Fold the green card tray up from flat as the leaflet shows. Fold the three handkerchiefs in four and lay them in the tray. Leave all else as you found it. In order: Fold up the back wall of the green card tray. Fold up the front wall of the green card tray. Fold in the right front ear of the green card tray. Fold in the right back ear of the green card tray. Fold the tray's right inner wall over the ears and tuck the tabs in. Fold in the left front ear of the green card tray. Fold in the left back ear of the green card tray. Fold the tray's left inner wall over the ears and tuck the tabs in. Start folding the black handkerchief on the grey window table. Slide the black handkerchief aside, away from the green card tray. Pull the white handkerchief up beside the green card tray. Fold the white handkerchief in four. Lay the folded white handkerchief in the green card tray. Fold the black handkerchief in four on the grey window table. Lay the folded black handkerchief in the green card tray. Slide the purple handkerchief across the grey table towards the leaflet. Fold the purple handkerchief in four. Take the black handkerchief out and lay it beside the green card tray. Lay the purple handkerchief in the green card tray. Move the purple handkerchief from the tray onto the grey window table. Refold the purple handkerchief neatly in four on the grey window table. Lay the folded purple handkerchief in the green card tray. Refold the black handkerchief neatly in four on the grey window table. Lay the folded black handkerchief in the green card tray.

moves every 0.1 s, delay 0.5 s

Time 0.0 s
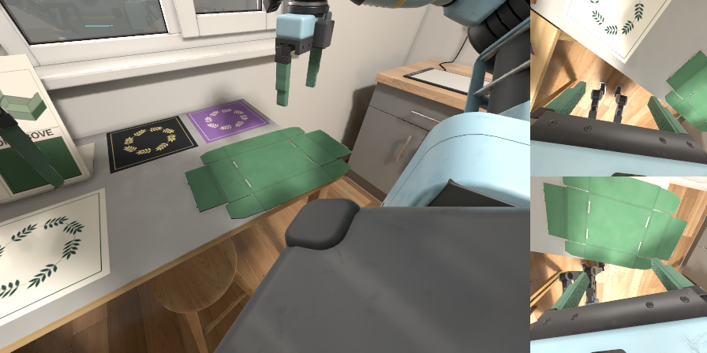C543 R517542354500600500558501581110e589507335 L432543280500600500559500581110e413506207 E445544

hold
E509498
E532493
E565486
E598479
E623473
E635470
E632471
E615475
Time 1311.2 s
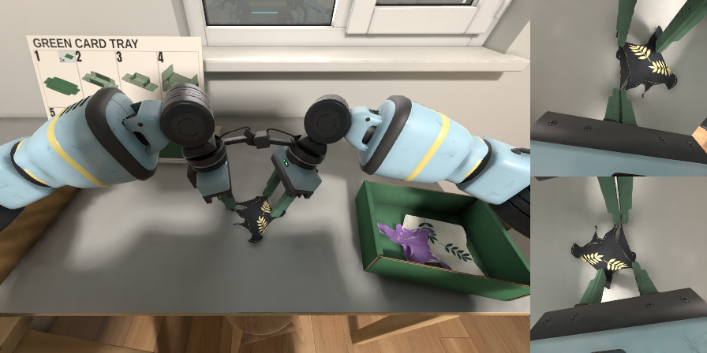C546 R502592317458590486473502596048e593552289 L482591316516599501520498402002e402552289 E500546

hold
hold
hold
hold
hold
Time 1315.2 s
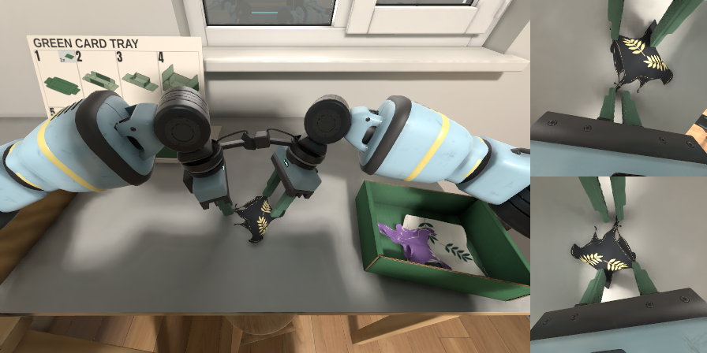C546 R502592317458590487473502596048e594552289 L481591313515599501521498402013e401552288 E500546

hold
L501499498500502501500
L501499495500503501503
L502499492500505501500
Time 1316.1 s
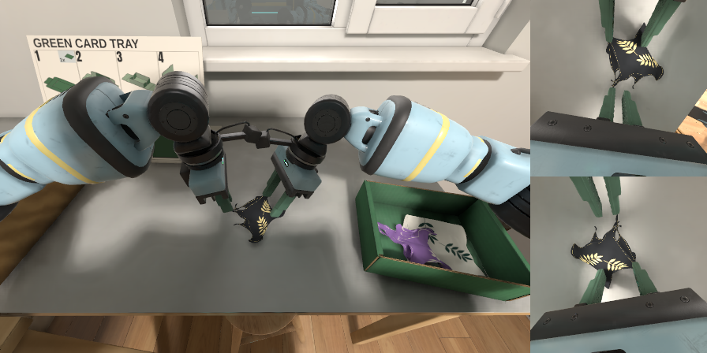C546 R502592317458590487473502596048e594552289 L481586311514599501516498401016e401549289 E500546

L501502497
hold
hold
hold
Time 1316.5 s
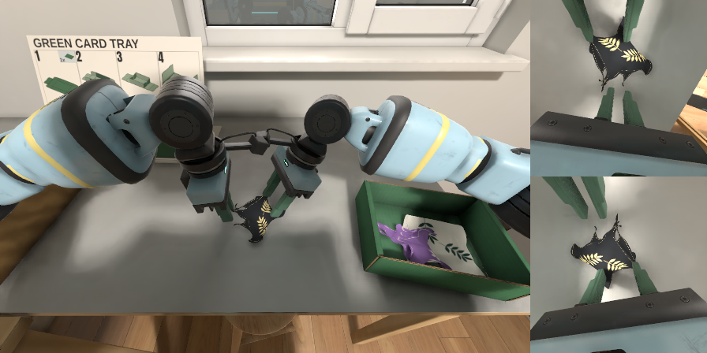C546 R502592317458590487473502596048e594552289 L482587306512599499503498400017e402549289 E500546

R503509500
R504508500
R503506500
R503503500 L501500501
R502499500
R501494500 L500500500500501501500
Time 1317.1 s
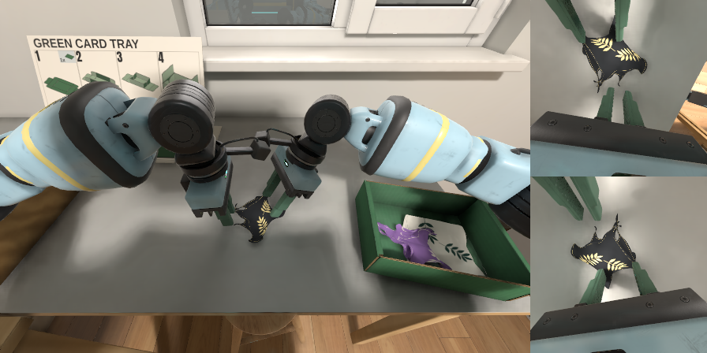C546 R502592317458590487473502596048e594552289 L483587305512599498500498400017e402549289 E500546

R500491499500503499500 L500500500500502500500
R501490498500506500500 L500500500500502499500
R501490497500510500500 L500500500500504499500
R500489496500513500500 L500500500500505499500
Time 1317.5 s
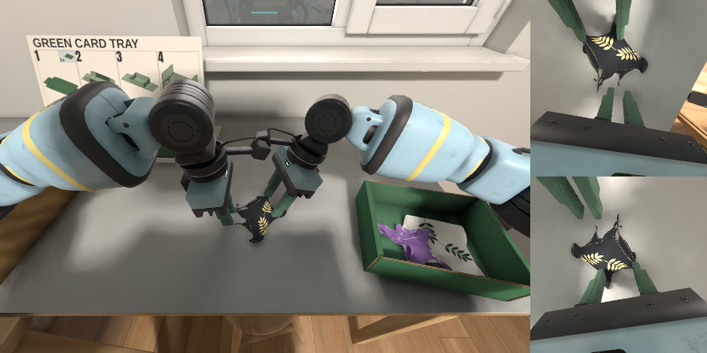C546 R503592317458590486473502596048e594552289 L483587305512599498500498400017e402549289 E500546

R499492495500514500500 L500501500500505499500
R498495495500515500503 L500501500500506499500
R498498494500515500500e506494498 L500501500500506499500
R498499494500514500500e505494498 L500501500500505499500
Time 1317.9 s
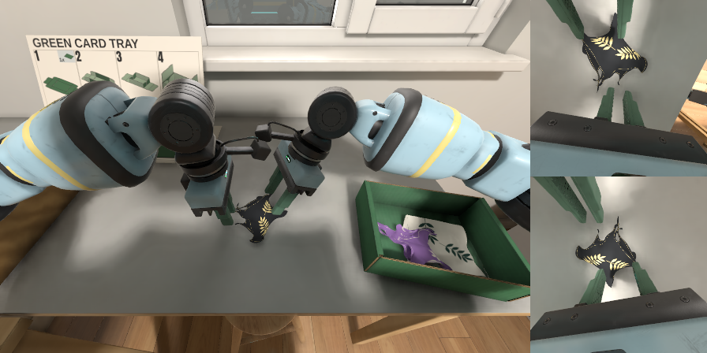C546 R504588316458590489479503598048e595550289 L483587305512599498498498400017e402549289 E500546

R497500494500514500500e505496498 L501501499500505499500
R497500494500514501500e502496499 L501501499500506499500
R497500493500514500500 L501502500499506500500
R497499493500514500503 L501502500500505500500
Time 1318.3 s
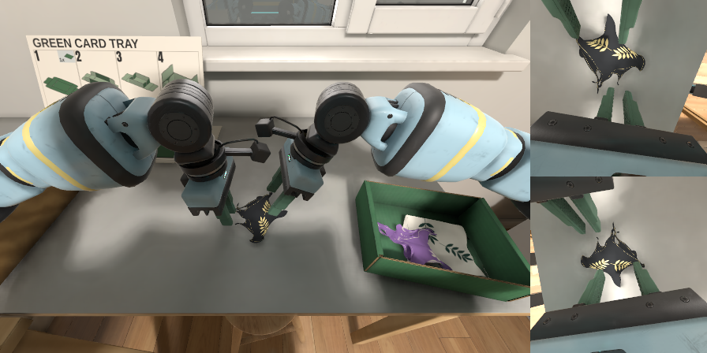C546 R503585314457590498501502600051e597548288 L483587305514599497489498401017e402549289 E500546

R497499494500514500500 L501503499500505500500
R498500494500514500500 L501503499500506500500
R497504493500513500500 L502503500500506500500
R496508493500512501504 L502503500500506500500
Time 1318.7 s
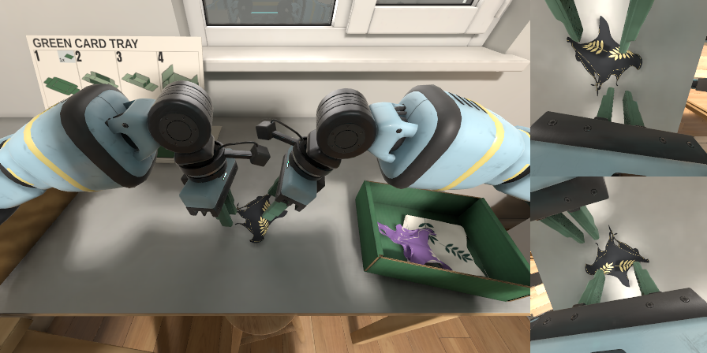C546 R502585311457590507522503598051e599546287 L483587305515599495480498402017e402550289 E500546

R497513494500509500500 L502504499500505500500
R498516496500506500500 L502504499500504500500
R498515498 L501504500
R499511499 L500504500
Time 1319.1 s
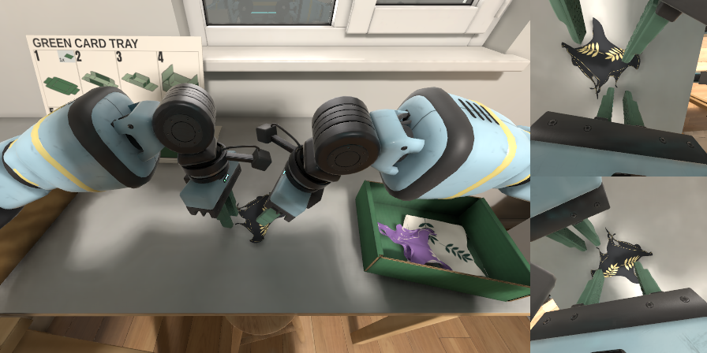C546 R501585308460590516542502591054e598544287 L483589304514599494472498404017e402551289 E500546

R500506500
hold
hold
R500505499
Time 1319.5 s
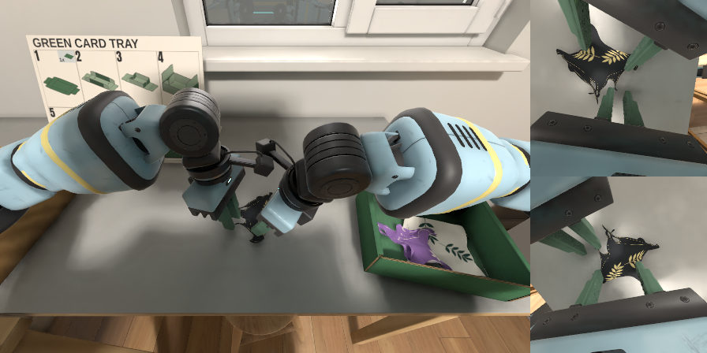C546 R500590306462590521553502585058e597547288 L484590304513599493466498406017e403552289 E500546

R500507499
R500509499
R500510499
R500511499
hold
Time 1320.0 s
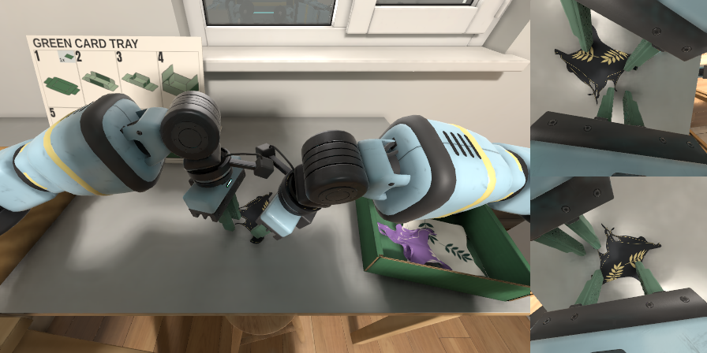C546 R499592306462590522553502585058e597548288 L484591304513599493466498406017e403552289 E500546

R500512499
hold
hold
L501503502
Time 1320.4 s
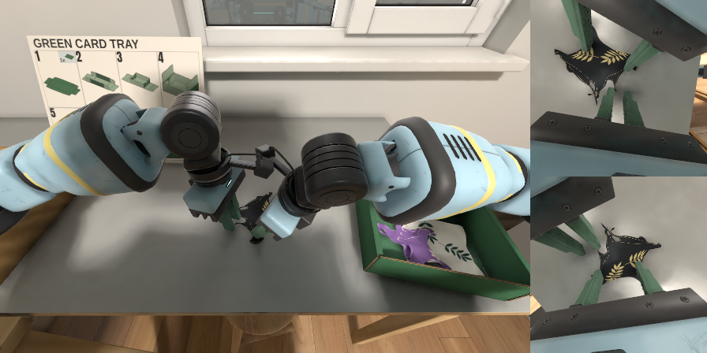C546 R499592306462589523553500585058e597548288 L484591304513599493466498406017e403552290 E500546

L502506502
L502507502
L501506502
L500504502
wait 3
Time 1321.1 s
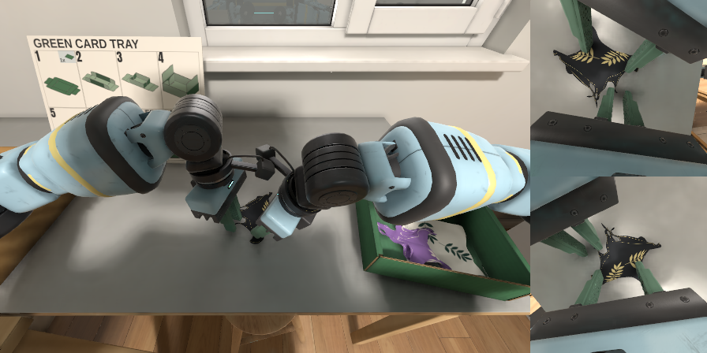C546 R499592306462589523553500585058e597549288 L485592304513599493466498406017e404553290 E500546

L500501501
hold
L500502501
hold
L500502501500500500493
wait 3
L500502500499500500497
hold
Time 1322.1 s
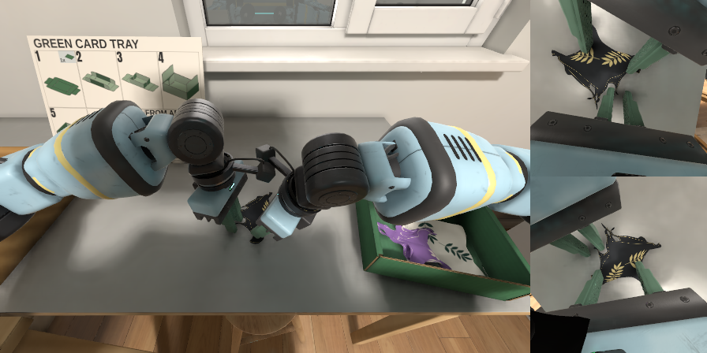C546 R499592306462589523553500585058e597549288 L485594305514599493466498406017e404554290 E500546

L500502500499500500495
hold
hold
hold
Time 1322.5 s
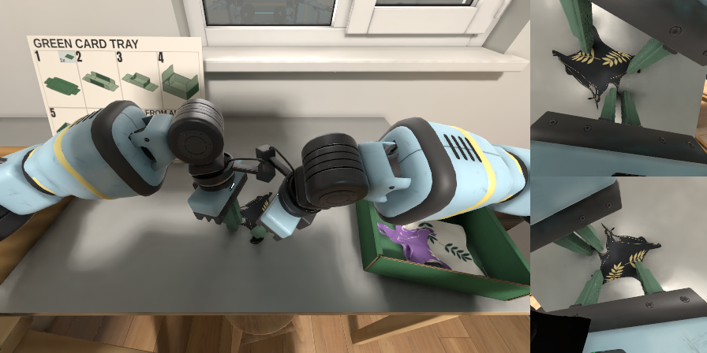C546 R499592306462589523553500585058e597549288 L485594305514599494466499406011e404554290 E500546

hold
hold
hold
hold
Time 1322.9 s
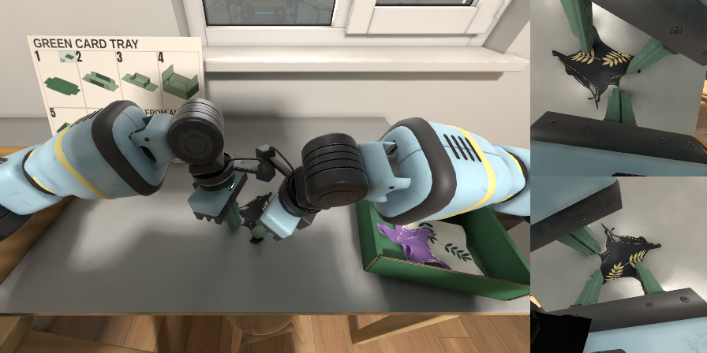C546 R499592306462589523553500585058e597549288 L485594305514599493466498406001e404554290 E500546

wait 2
L499500501
L498499502
L497497504500501500500
L496497506
L495497507500502500500
L495498507500502500500
L496498508500502500500
L496499508500503500500
L496500508500503500500
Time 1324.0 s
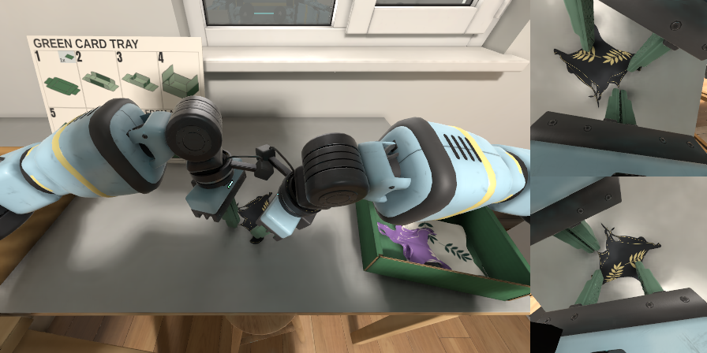C546 R499592306462589523553500585058e597549288 L484593306514599493465498406001e404553289 E500546

L496500509500503500500
L496500508500503500500
L497501506
hold
